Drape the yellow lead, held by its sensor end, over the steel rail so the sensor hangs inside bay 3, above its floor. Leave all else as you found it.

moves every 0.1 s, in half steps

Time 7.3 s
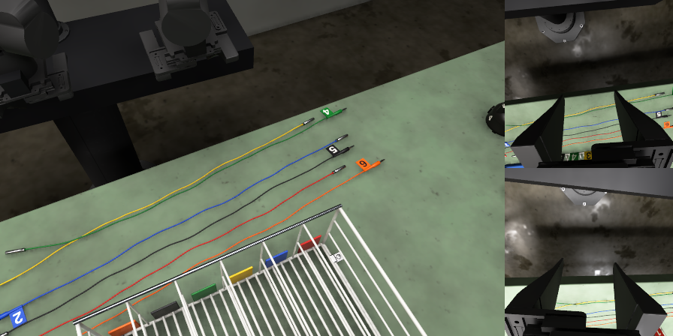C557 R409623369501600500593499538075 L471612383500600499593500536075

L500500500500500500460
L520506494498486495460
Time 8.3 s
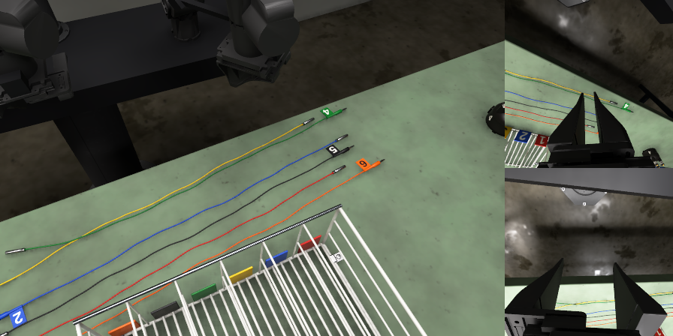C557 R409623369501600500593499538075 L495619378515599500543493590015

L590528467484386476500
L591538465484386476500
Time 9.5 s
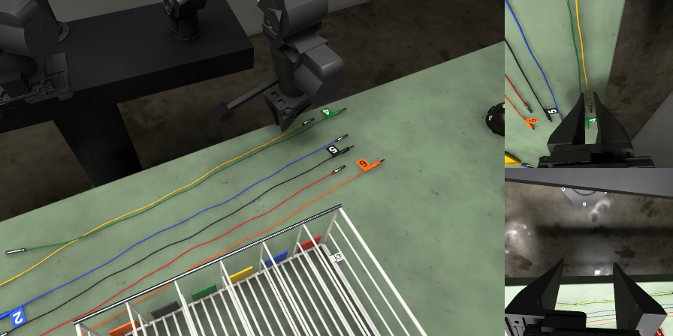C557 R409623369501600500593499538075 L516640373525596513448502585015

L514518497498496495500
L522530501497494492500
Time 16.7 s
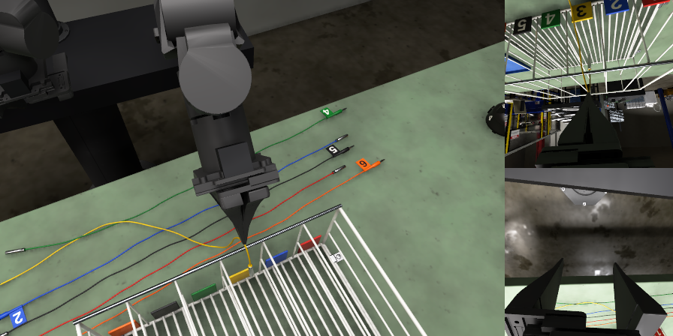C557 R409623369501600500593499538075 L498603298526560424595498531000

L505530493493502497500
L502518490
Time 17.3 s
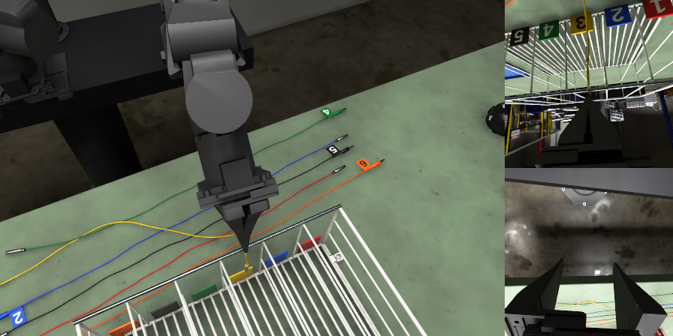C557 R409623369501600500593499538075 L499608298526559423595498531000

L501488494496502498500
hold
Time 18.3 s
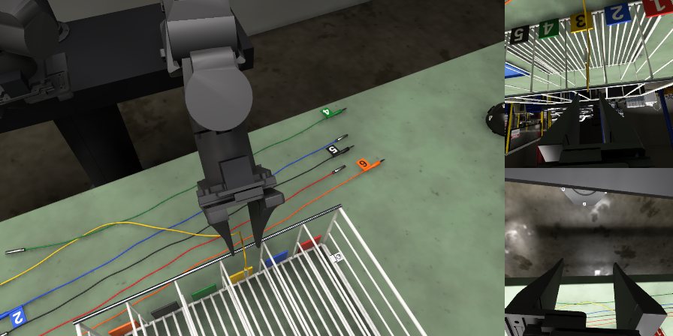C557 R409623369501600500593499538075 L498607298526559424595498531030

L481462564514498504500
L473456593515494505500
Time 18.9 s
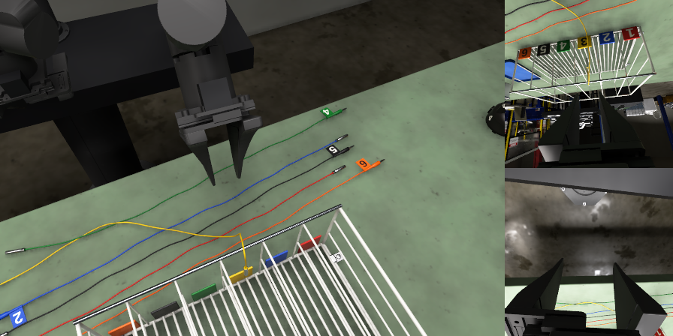C557 R409623369501600500593499538075 L491598319525566429595498532030

L479496569
L490500539506496502500
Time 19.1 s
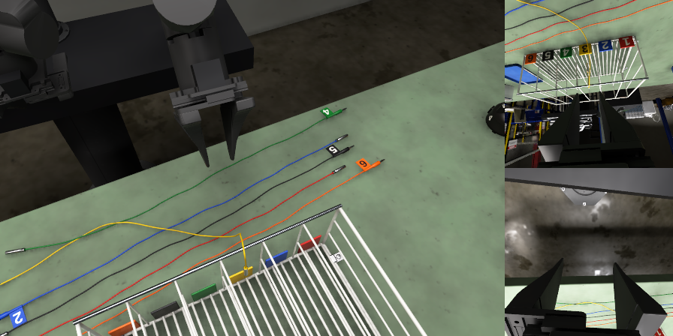C557 R409623369501600500593499538075 L489598324525567431595498533030

L497502518
hold
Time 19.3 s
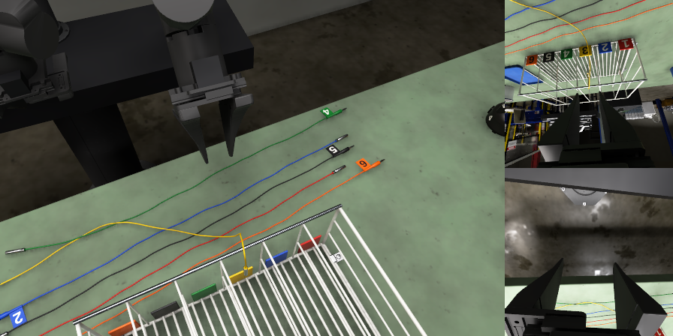C557 R409623369501600500593499538075 L489598325525568431594498533030

hold
hold
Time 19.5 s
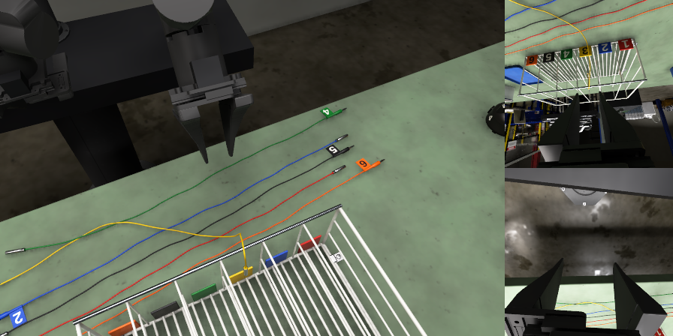C557 R409623369501600500593499538075 L489598325525568431594498533030

hold
hold
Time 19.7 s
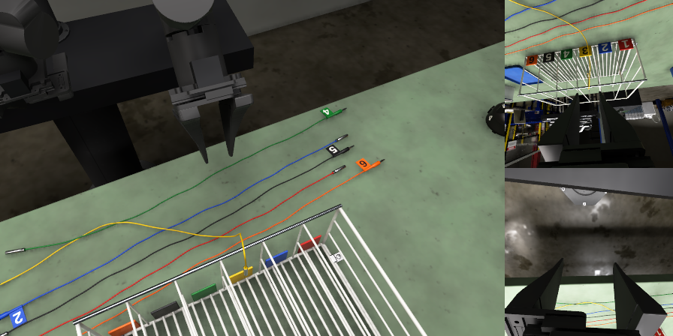C557 R409623369501600500593499538075 L489598325525568431594498533030

hold
hold
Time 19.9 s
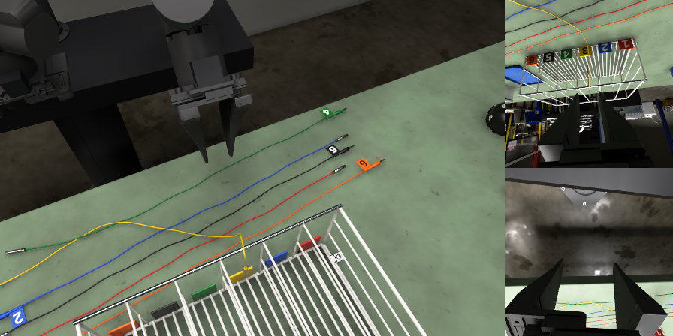C557 R409623369501600500593499538075 L489598325525568431594498533030

done
